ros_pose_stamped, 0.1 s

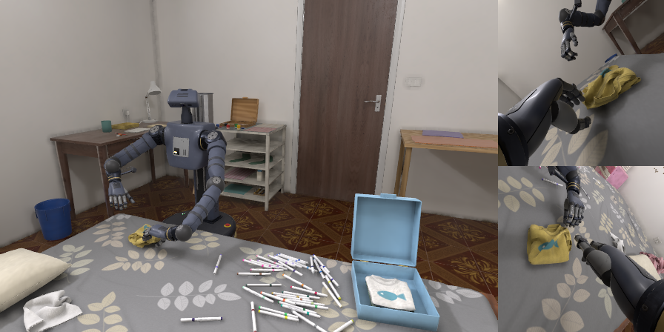R 539 -49 148, 1 0 -100, 53 85 0, 0, tips 65 96 79, 23 81 105, 5 85 111, -13 79 106, -32 69 91. L 583 205 46, 3 -59 -81, -2 81 -59, 34, tips 14 -22 124, 21 -72 125, 4 -72 125, -12 -72 122, -28 -74 110. Base. Camera 1508 1233 791, -84 -46 -28, -48 88 0
right_pose: {position: {x: 0.5394, y: -0.0491, z: 0.1476}, orientation: {x: 0.277, y: 0.961, z: 0.001, w: 0.004}}
right_gripper: {position: 0.0000}
right_thumb: {thumb_x: 0.0645, thumb_y: 0.0962, thumb_z: 0.0794}
right_index: {index_x: 0.0233, index_y: 0.0807, index_z: 0.1050}
right_middle: {middle_x: 0.0047, middle_y: 0.0847, middle_z: 0.1113}
right_ring: {ring_x: -0.0134, ring_y: 0.0788, ring_z: 0.1062}
right_little: {little_x: -0.0319, little_y: 0.0686, little_z: 0.0912}
left_pose: {position: {x: 0.5826, y: 0.2050, z: 0.0460}, orientation: {x: -0.013, y: 0.951, z: -0.308, w: 0.009}}
left_gripper: {position: 0.0344}
left_thumb: {thumb_x: 0.0144, thumb_y: -0.0223, thumb_z: 0.1245}
left_index: {index_x: 0.0212, index_y: -0.0717, index_z: 0.1251}
left_middle: {middle_x: 0.0041, middle_y: -0.0717, middle_z: 0.1251}
left_ring: {ring_x: -0.0125, ring_y: -0.0722, ring_z: 0.1218}
left_little: {little_x: -0.0280, little_y: -0.0737, little_z: 0.1096}
base: {forward: 0.0000, left: 0.0000, turn_left: 0.000}

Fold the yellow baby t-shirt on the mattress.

right_pose: {position: {x: 0.5394, y: -0.0489, z: 0.1478}, orientation: {x: 0.277, y: 0.961, z: 0.001, w: 0.004}}
right_thumb: {thumb_x: 0.0646, thumb_y: 0.0961, thumb_z: 0.0795}
right_index: {index_x: 0.0233, index_y: 0.0805, index_z: 0.1049}
right_middle: {middle_x: 0.0047, middle_y: 0.0845, middle_z: 0.1112}
right_ring: {ring_x: -0.0134, ring_y: 0.0786, ring_z: 0.1061}
right_little: {little_x: -0.0316, little_y: 0.0690, little_z: 0.0914}
left_pose: {position: {x: 0.5806, y: 0.2108, z: 0.0575}, orientation: {x: -0.011, y: 0.952, z: -0.305, w: 0.007}}
left_gripper: {position: 0.0347}
left_thumb: {thumb_x: 0.0145, thumb_y: -0.0220, thumb_z: 0.1245}
left_middle: {middle_x: 0.0042, middle_y: -0.0718, middle_z: 0.1250}
left_ring: {ring_x: -0.0125, ring_y: -0.0723, ring_z: 0.1218}
left_little: {little_x: -0.0279, little_y: -0.0739, little_z: 0.1096}
base: {forward: 0.0001, left: 0.0000, turn_left: 0.000}
